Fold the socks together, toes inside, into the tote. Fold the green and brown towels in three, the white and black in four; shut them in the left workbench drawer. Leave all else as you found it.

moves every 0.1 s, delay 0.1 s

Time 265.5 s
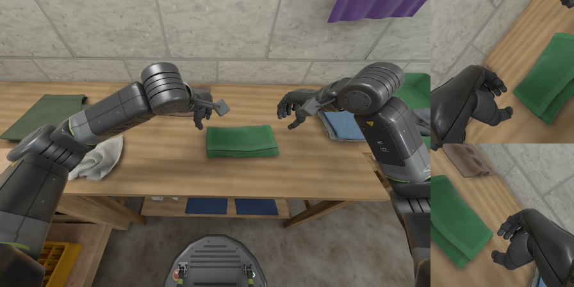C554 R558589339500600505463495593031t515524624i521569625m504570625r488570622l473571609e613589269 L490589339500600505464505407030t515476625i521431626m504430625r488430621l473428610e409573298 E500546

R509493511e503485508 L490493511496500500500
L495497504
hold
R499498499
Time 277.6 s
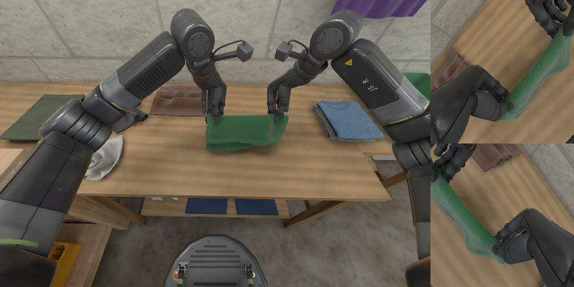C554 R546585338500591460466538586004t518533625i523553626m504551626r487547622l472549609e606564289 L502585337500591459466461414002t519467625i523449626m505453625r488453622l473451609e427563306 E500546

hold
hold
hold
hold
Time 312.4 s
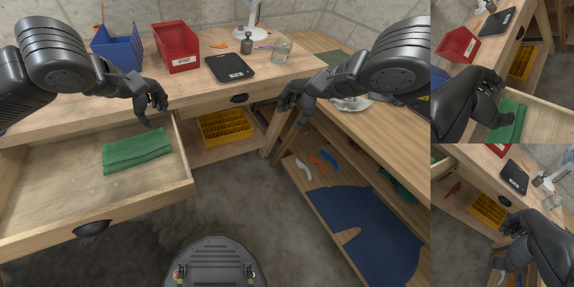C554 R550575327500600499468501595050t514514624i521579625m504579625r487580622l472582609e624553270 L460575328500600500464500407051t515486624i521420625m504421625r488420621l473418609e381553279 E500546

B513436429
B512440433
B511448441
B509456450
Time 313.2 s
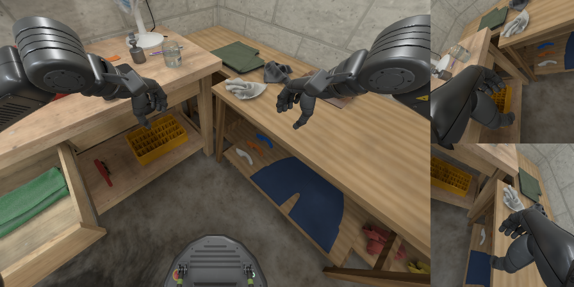C554 R549575327500600499468501595050t514514624i521579625m504579625r487580622l472582609e623553271 L459575328500600500464500407051t515486624i521420625m504421625r488420621l473418609e379553279 E500546

B505500491
B511501483
B518501470
B524501458
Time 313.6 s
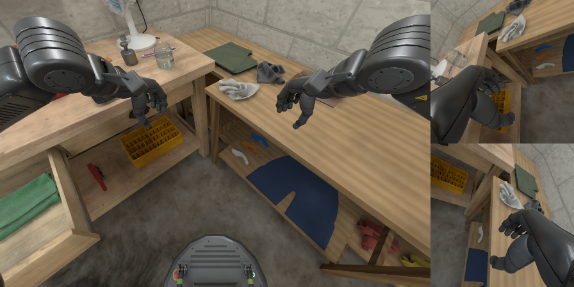C553 R550574327500600500468500595050t514514624i521579625m504579625r487580622l472582609e625553272 L460575329500600500464500407051t515486624i521420625m504421625r488420621l473418609e381554281 E500546

R502501502 B530501447
B536501438
B540501431
B543501426
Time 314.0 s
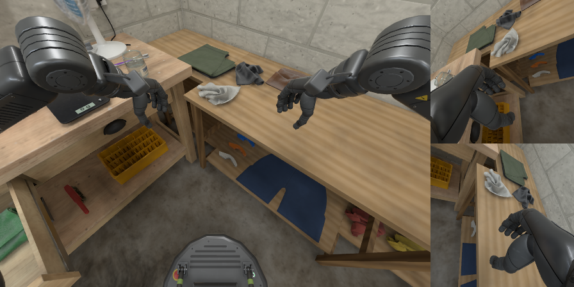C553 R550575327500600499468501595050t514514624i521579625m504579625r487580622l472582609e624553271 L460575329500600500464500407051t515486624i521420625m504421625r488420621l473418609e381553280 E500546

B546501421
B548501418
B548500416
B547500417
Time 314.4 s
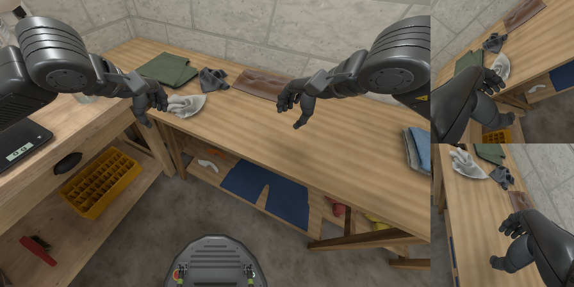C554 R550575327500600499468501595050t514514624i521579625m504579625r487580622l472582609e625553271 L460575328500600500464500407051t515486624i521420625m504421625r488420621l473418609e381553280 E500546

B547500419
B545501423
B541501429
B537501436
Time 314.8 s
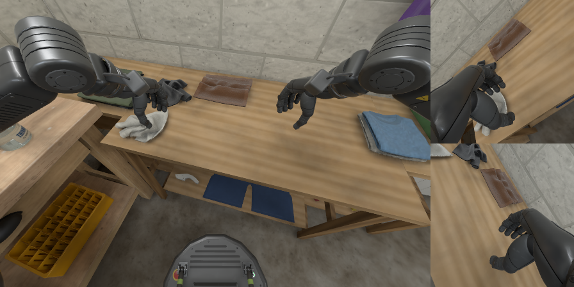C554 R550575327500600499468501595050t514514624i521579625m504579625r487580622l472582609e624553270 L460575328500600500464500407051t515486624i521420625m504421625r488420621l473418609e381553279 E500546

B532501444
B527501453
B520501464
B514501476
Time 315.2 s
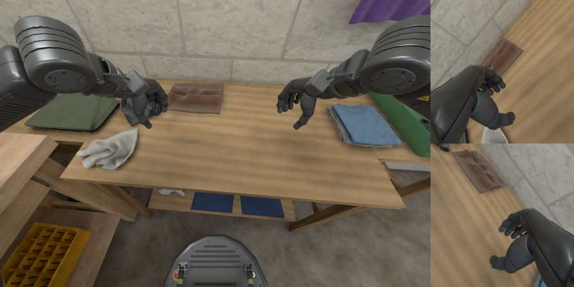C554 R550575326500600499468501595050t514514624i521579625m504579625r487580622l472582609e624553270 L460575328500600500464500407051t515486624i521420625m504421625r488420621l473418609e381553279 E500546

B507501487
hold
hold
hold
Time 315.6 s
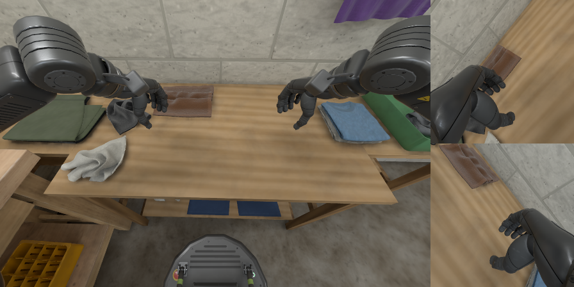C554 R550575326500600499468501595050t514514624i521579625m504579625r487580622l472582609e624553270 L460575328500600500464500407051t515486624i521420625m504421625r488420621l473418609e381553279 E500546

hold
R498500502t501501500i500499500m500499500r500499500l500499500 L499500502m500501500
R490499509t501506500i500495500m500495500r500495500l500494500 L497499509t500494500i500506501m500505500r500506500l500506500
R479499517t500510500 L493499518t500490500i500511501r500510500l500510500
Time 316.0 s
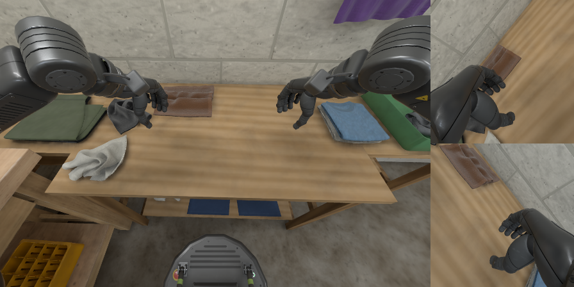C554 R550575327500600499468501595050t515514624i521579626m504579625r487580622l472582609e624553271 L460575328500600500464500407050t515486624i521420625m504421625r488420621l473418609e381553280 E500546

R466499529t500505500i500495500m500495500r500494499l500494500 L490500529t500495500i500506500m500505500r500505500l500505500
R458501537501499500500t500504500i500495500m500495500r500494499l500495500 L487501537t500496500i500506500m500505500r500505500l500505500
R454502540t500499500i500497500m500498500r500495500l500496500 L486502541t500501500i500502500m500502500
R456503538t501507499i500496499m500498499 L486503540t500494499i500505499m500501499
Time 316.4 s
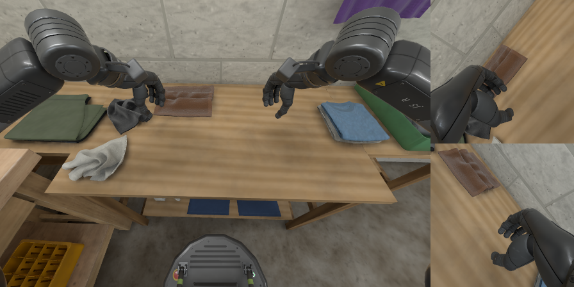C554 R539575337500600499468501595037t515521624i521573626m504573625r487573621l472574609e614553283 L457575339500600500464500407036t515479624i521429625m504427625r488428621l473426609e382554281 E500546

R458503536t500501500i500498500m500498500 L487504537501501500500t500499500i500501500m500502500
R460504535t500505499i500497499 L488504535t500495499i500503499
R462505533501499500500t501513496i500492498m500495499 L489505534t501487497i500507498m500505499
R464506532t500502500i500499500m500499500 L490506533t500498500i500501500m500501500e509500509
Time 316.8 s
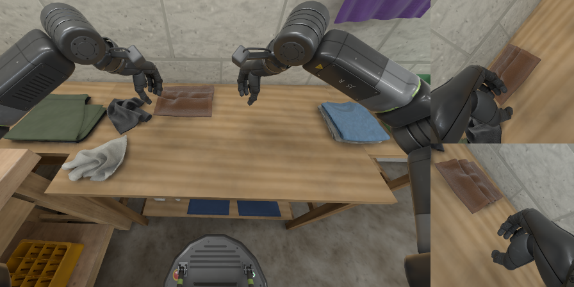C554 R523577351500600499467501594031t515525624i521570625m504570625r487570622l472572609e599553296 L452577353500600499463500407030t515476624i521432625m504429625r488430621l473428609e385556284 E500546

R466507531501499501500t501508498i500496499m500498499 L491508531501500500500t500503501i500497501
R468508529t499492503i500504502m500501501 L491508528
R471509526t499494502i500503501 L492509526
R473510524m500501501 L492509525501500500500
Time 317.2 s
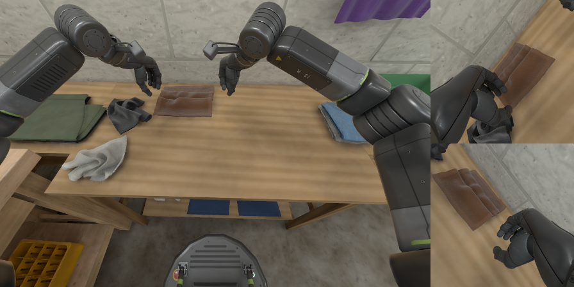C554 R509580364500600499466501594020t516532623i521566624m504568625r487570622l472572609e584553303 L448580366500600500463500407028t515474624i521432625m504431625r488430621l473428609e389556287 E500546

R475511523502499500500 L493510523i500499500
R477511521t500499500 L493511521
R479513519 L494512519
R481513516 L495513517
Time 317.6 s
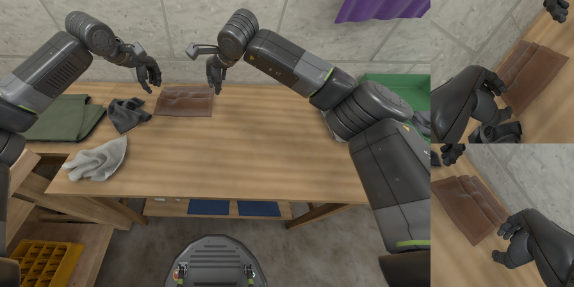C554 R499584373500600500465500594029t515525625i521569625m504569626r487570622l472572609e572554306 L445585375501600500463500407030t515475624i521431625m504431625r488430621l473428609e393558290 E500546

R484514514501500501500 L496513515501501500500
R486514513 L497514513
R489515511 L497514511
R491516508501499500500 L499515508
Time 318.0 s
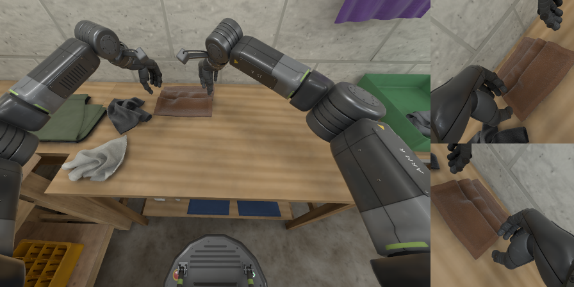C554 R492590379500600501465499594030t515525625i521569625m504569626r487570622l472572609e563555307 L443590382501600501462501407030t515475624i521431625m504431625r488430621l473428609e396560292 E500546

R494516505 L498516506
R496517504 L499517504
R497519502 L500519502
R500523500500500501500 L501522500
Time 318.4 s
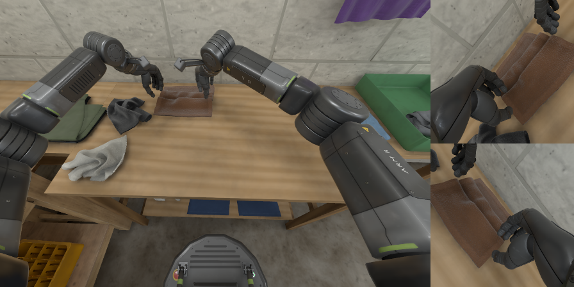C554 R489597382500600501464499593030t515525625i521569625m504569626r487570622l472572609e558558307 L442597385501600501462501408030t515475624i521431625m504431625r488430621l473428609e398563293 E500546

R501529499 L501529499e501511498
R501534499 L501533499e501512497
R501532499 L501532498
R501523499 L501523499
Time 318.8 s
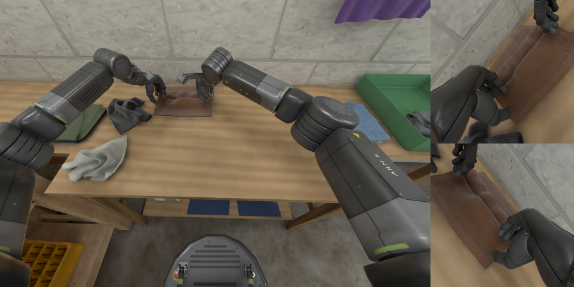C554 R488608383499600501464499593030t515525625i521569625m504569626r487570622l472572609e557563307 L442608385501600501462501408030t515475624i521431625m504431625r488430621l473428609e398567292 E500546

R501511498 L501512499
R501504498
hold
hold
